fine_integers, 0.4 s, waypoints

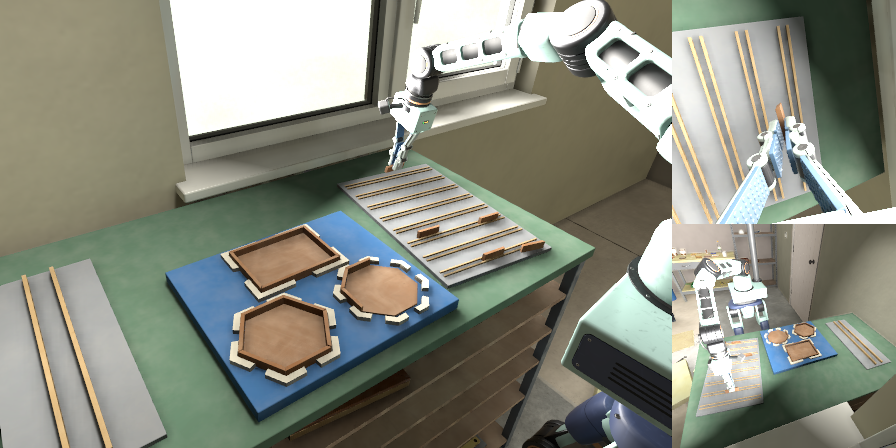R 726 -235 81, 24 -3 -97, 96 -13 24, 5. Base. Camera -1 645 620, 61 -57 -55, -66 -75 4
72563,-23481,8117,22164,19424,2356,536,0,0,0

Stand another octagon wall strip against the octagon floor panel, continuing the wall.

63086,-12010,9810,25321,16379,1192,43,-2,15,0
